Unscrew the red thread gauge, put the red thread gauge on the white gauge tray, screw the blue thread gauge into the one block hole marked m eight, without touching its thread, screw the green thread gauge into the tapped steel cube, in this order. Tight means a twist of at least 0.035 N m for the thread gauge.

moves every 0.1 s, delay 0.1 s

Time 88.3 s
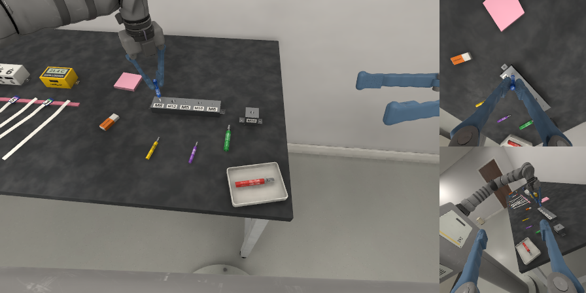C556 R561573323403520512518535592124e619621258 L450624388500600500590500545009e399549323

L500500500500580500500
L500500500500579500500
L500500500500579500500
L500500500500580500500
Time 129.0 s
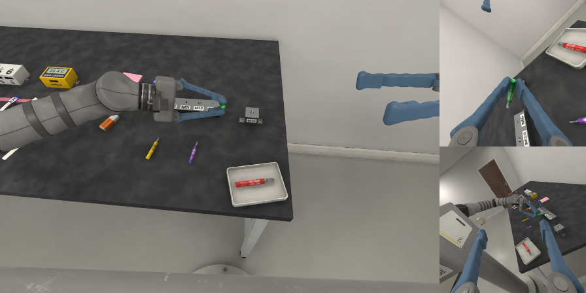C556 R561573323403519512518535592124e619621258 L502613358595527517486585448011e374588297

L514488514480479476500
L516490515478479477500
L518491515477478479500
L520492514476478480500
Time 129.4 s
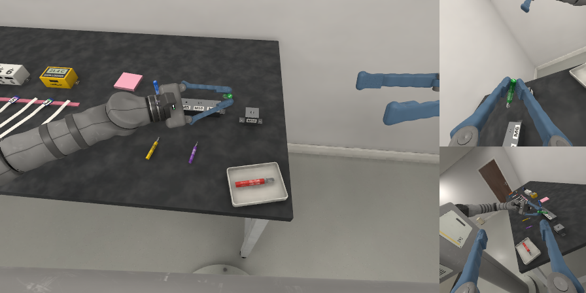C556 R561573323403520512518535592124e619621258 L506610363593508535520570431011e377598292

L521494514475478482500e516495521
L522497513474479483500
L522500514472479486500
L523503513472479487500
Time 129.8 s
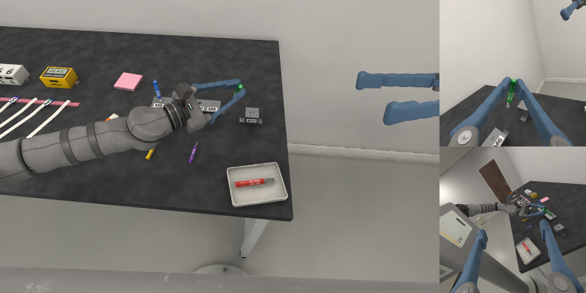C556 R561573323403520512518535592124e619621258 L513607367584502555549542424011e382599297

L523505512472480489500
L523508510474482490500
L519510508478486492500
L515511505483489494500
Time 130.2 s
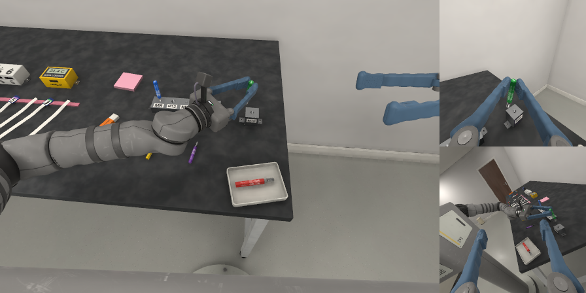C556 R561573323403520512518535592124e619621258 L521609371571510570569511428011e392600305

L508511503
L504509502495496499500
L501506501
L501503500499499500500
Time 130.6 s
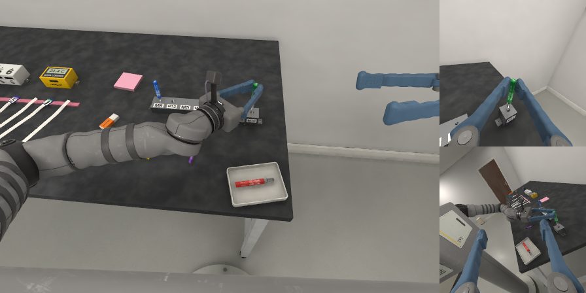C556 R561573323403520512518535592124e619621258 L523612372566516573574500433011e399604307

hold
hold
hold
L500502500
L500505500
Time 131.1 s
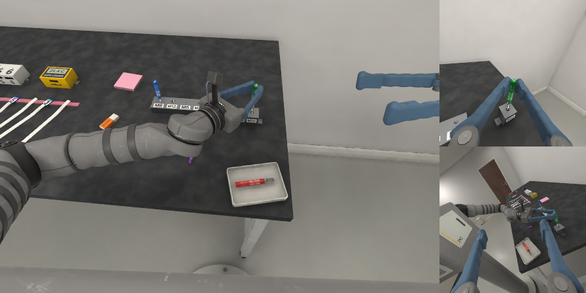C556 R561573323403520512518535592124e619621258 L524613372566517574575500434011e399604307

L501508500
L501509500
L501508500
L500506500
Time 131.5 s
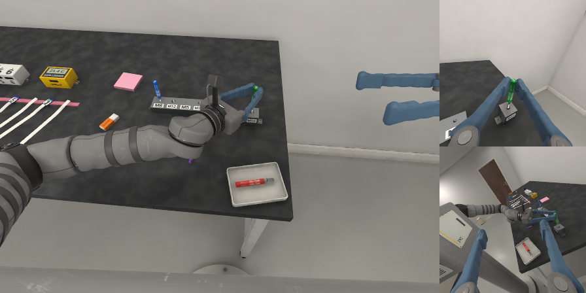C556 R561573323403520512518535592124e619621258 L524615372566517574575500434011e400605306

L500505500
L500503500500501500500
L500501500500504500500
L500501500500509500500
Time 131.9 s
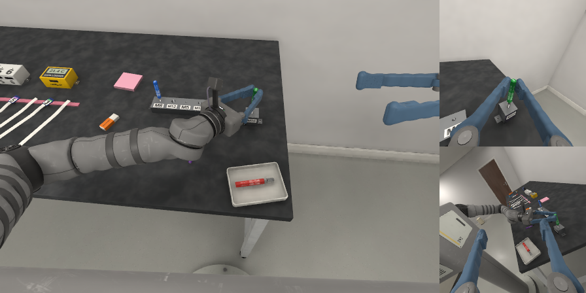C556 R561573323403520512518535592124e619621258 L524616372566517573574500433011e400606306

L500502500500515500500
L500502500500520500500
L501502500500523500500
L500502500500525500500
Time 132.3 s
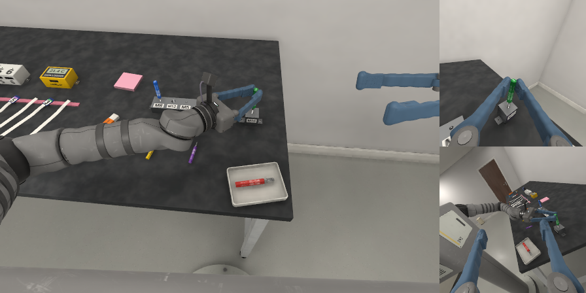C556 R561573323403520512518535592124e619621258 L524616372577516561562499422011e395600307

L500502500500525501500
L500502500500525501500
L500502499500525501500
L500502499500524501500
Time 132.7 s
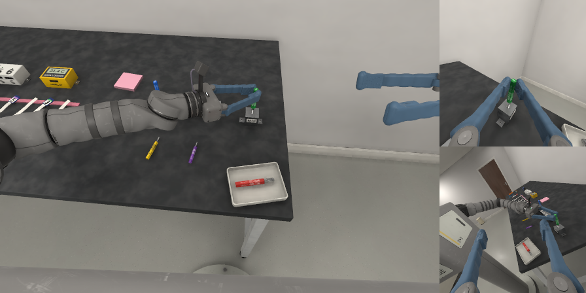C556 R561573323403520512518535592124e619621258 L524616372592516537537499407011e391591310

L500501500500521501500
L500501500501517501500
L500500500
L500498500
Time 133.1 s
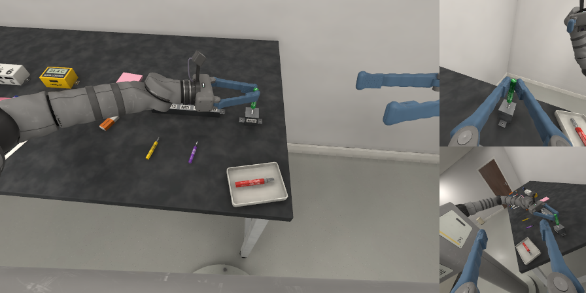C556 R561573323403520512518535592124e619621258 L524616372598516515515499401011e394585315

hold
L500498501500501500500
hold
hold
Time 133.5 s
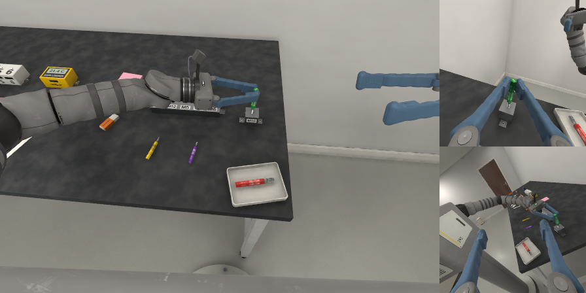C556 R561573323403520512518535592124e619621258 L524616372598516512513500401011e395584315

hold
hold
L500498500500500500529
hold
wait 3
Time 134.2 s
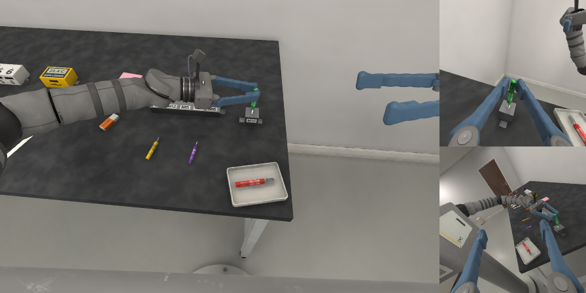C556 R561573323403520512518535592124e619621258 L524616372598516512512500401024e396584316

hold
L499501500500498501500
L499501500500496501500
L500500501500491502500
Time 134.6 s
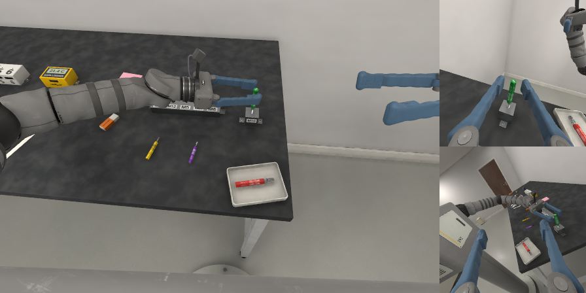C556 R561573323403520512518535592124e619621258 L524616372598516513513500401040e395584316

L500501501499486503500
L500501501499480505500
L500501501498475506500
L500500501497471507500
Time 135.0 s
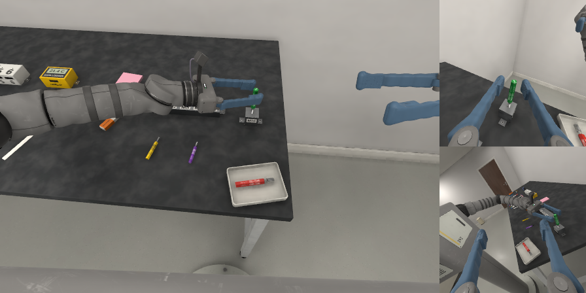C556 R561573323403520512518535592124e619621258 L524616372594520528529500404040e393583314

L499500501496469508500e506485509
L498501501495469509500
L497502501493470510500
L497502501492471511500
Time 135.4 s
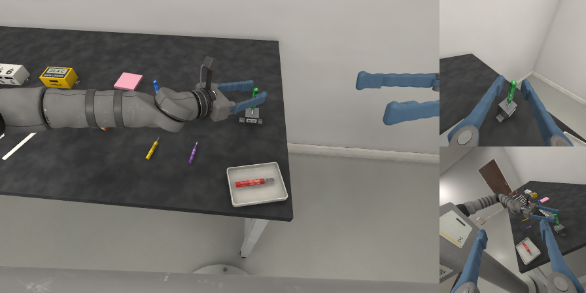C556 R561573323403520512518535592124e619621258 L524616373578529555558499419040e394578317

L498502501490471511500
L498503500488472512500
L499502500486473512500
L499502500483475512500
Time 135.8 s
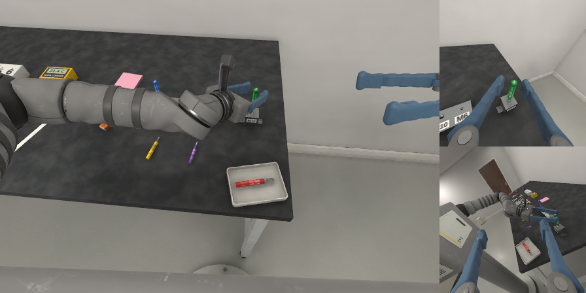C556 R561573323403520512518535592124e619621258 L524617373554544572580498441040e404576322

L499502499480477512500
L499501499478480512500
L500501499475483512500
L500501499473487511500
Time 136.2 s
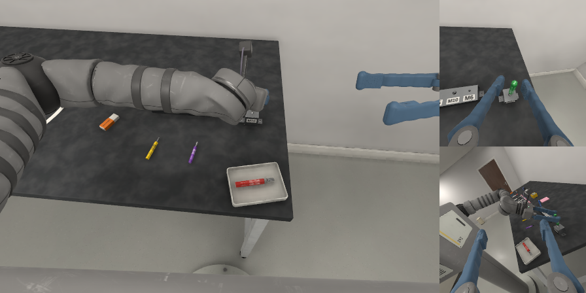C556 R561573323403520512518535592124e619621258 L523617373529565570593499462040e419572328

L500501498472490511500
L500501497470494510500
L501500497470498510500
L501500497469501509500
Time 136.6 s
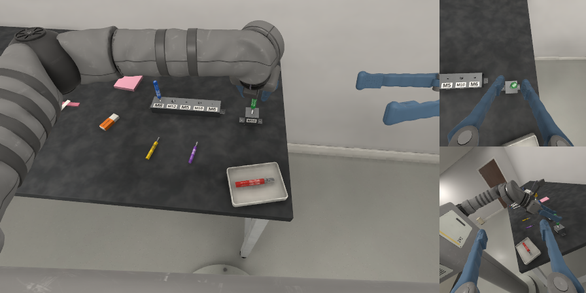C556 R561573323403520512518535592124e619621258 L523618373514586549596501472040e430563331

L501500497469504509500
L500500497471506509500
L501500497474508508500
L501500498479508507500
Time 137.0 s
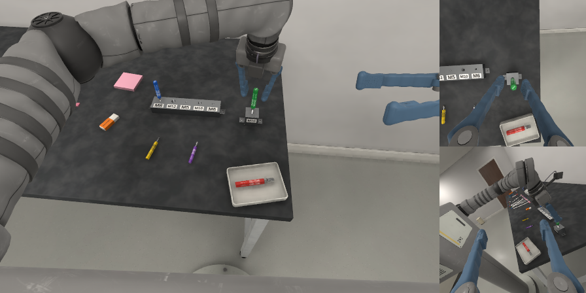C556 R561573323403520512518535592124e619621258 L523618372505598518595501468040e440558332

L501500498484506505500
L500499498490504503500
L500499499
hold
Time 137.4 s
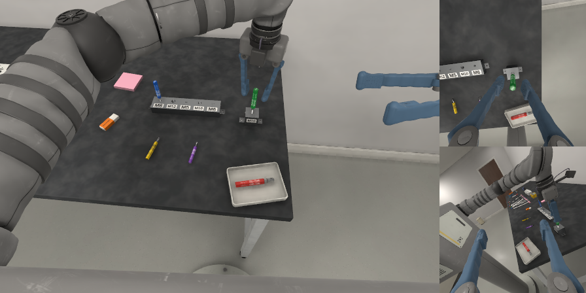C556 R561573323403520512518535592124e619621258 L523618371500600501592500462040e449557331

hold
hold
hold
L500501500500500500485
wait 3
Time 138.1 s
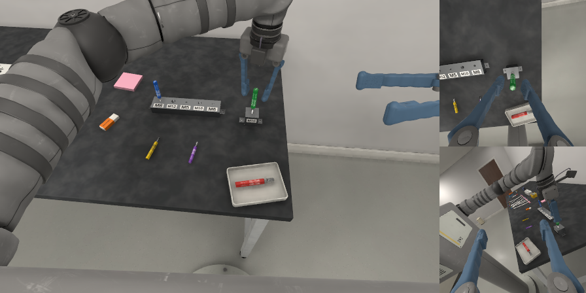C556 R561573323403520512518535592124e619621258 L523618371500600500592500461040e450557331

hold
hold
L500500501500500500475
hold
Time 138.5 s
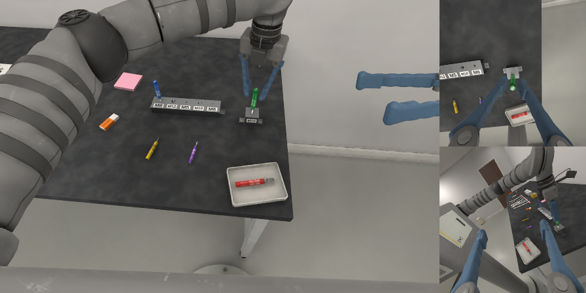C556 R561573323403520512518535592124e619621258 L523618371500600500592500461025e450557331

hold
hold
L500500500500513500500
L500500500500536500500
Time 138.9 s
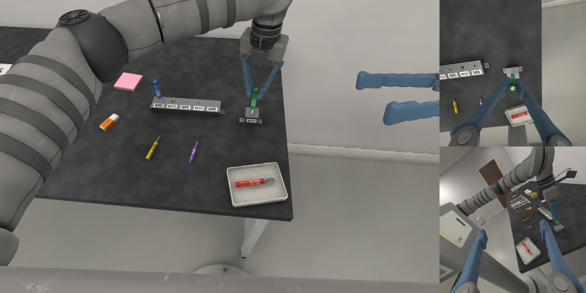C556 R561573323403520512518535592124e619621258 L523618372500600500592500461011e450557331

L500500500500558500500
L500500500500571500500
L500500500500576500500
L500500500500578500500
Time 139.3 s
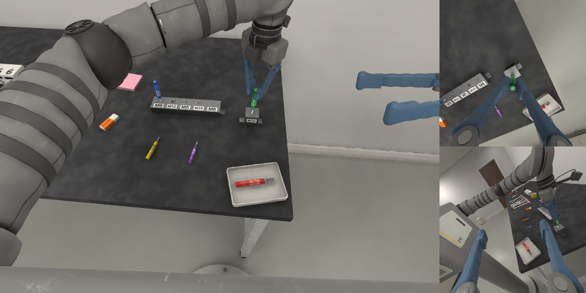C556 R561573323403520512518535592124e619621258 L523618371500600500562500421011e451561331

L500500500500565500500
L500500500500542500500
hold
L500500500500508500500
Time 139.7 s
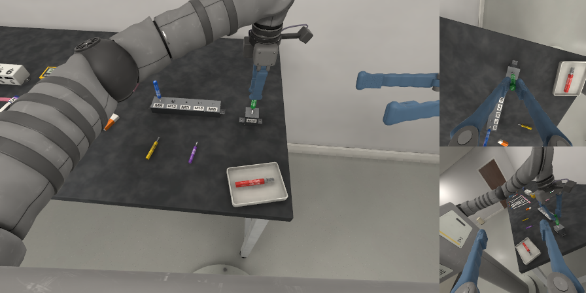C556 R561573323403520512518535592124e619621258 L523618372500600500494500400011e452567330

hold
hold
hold
L500500500500500500514
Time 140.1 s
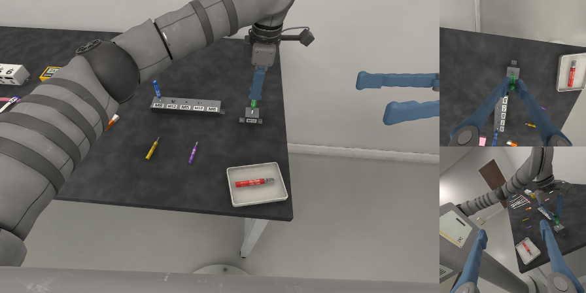C556 R561573323403520512518535592124e619621258 L523618372500600500486500401011e452567330

hold
hold
hold
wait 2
L500500500500486500500
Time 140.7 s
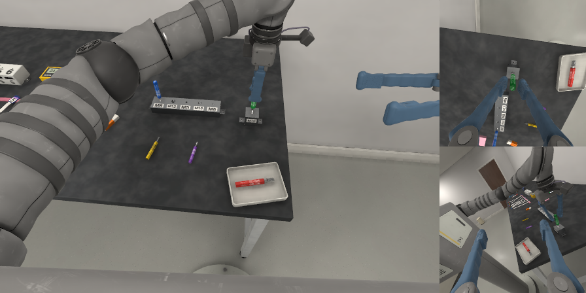C556 R561573323403520512518535592124e619621258 L523618372500600500486500401025e452567330

L500500500500463500500
L500499500500440500500
L500499500500427499500
L500500500500421499500e495477503
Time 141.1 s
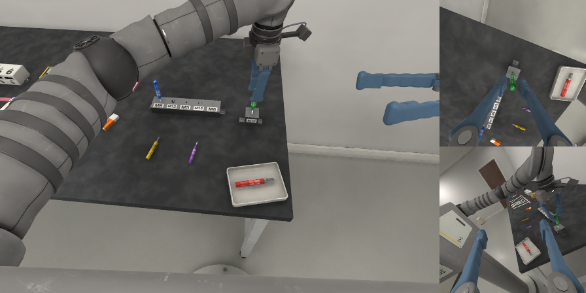C556 R561573323403520512518535592124e619621258 L523618372499600500517500402025e452565330

L500500500500420499500
L500500500500419500500
L499500500500419500500
L499500500500419500500
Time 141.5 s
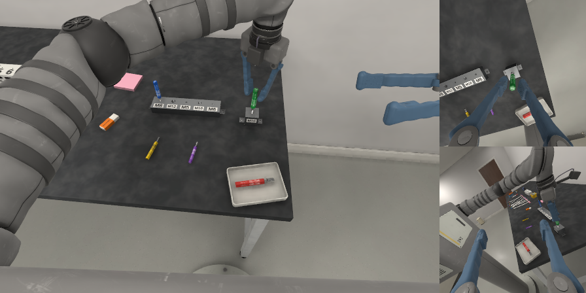C556 R561573323403520512518535592124e619621258 L523618371500600500587500450025e450558331

L499499501500419500500
L500500501500419500500e501475499
L500500500500418500500
L500500500500418500500
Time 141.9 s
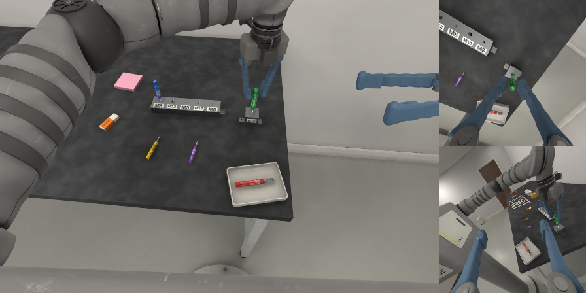C556 R561573323403520512518535592124e619621258 L523618372500600500593500537025e450551331

L500499500500419500500
L500499500500419500500e504476497
L500500500500419500500e505475496
L500500500500419500500e507474495
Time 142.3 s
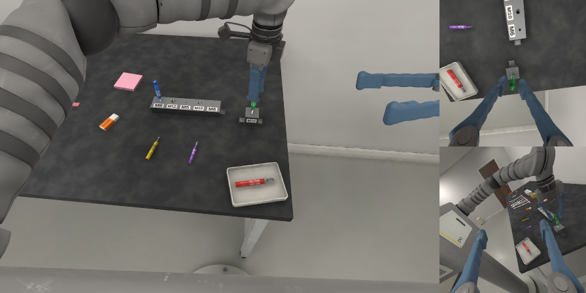C556 R561573323403520512518535592124e619621258 L523618372500600500529500596025e451544330

L500500500500419500500e508475494
L500499501500419500500e508477494
L500499501500419500500e505484496
L500500501500419500500e502492498
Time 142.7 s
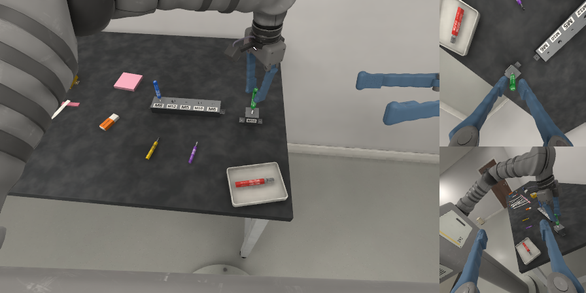C556 R561573323403520512518535592124e619621258 L523618371500600500443500582025e454535329

L500500500500419500500e500498500
L500500500500419500500e500498500
L500500500500419500500e499498500
L500500500500419500500e499499500
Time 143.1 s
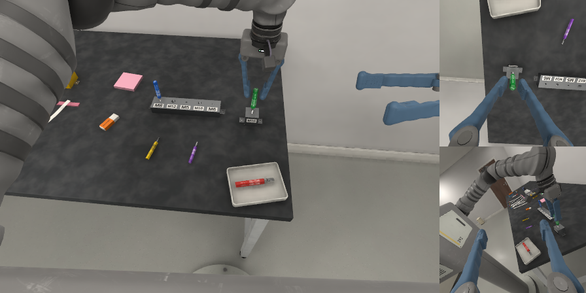C556 R561573323403520512518535592124e619621258 L523618372500600500400500507025e455534328

L500500500500419500500e502494498
L500500500500418500500
L500500500500418500500
L500500500500432500475
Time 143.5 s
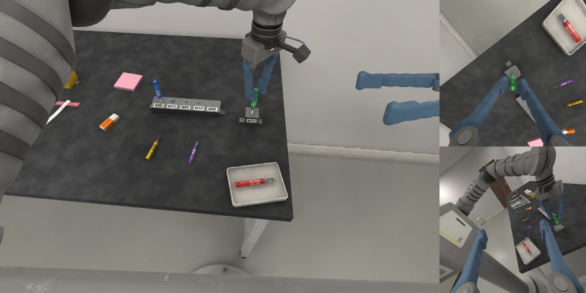C556 R561573323403520512518535592124e619621258 L523618372500600500432500427025e456532327

L500499500500456500500
hold
hold
hold
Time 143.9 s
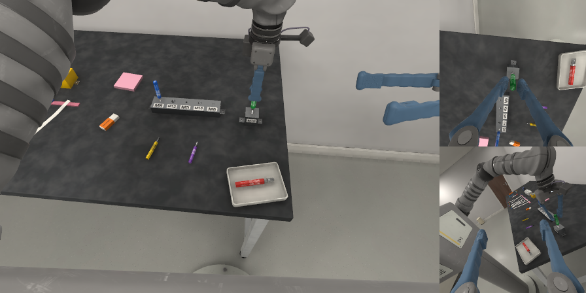C556 R561573323403520512518535592124e619621258 L523618372500600500485500401012e458528326

hold
L500500500500513500500
L500500500500537500500
L500500500500560500500e490515506
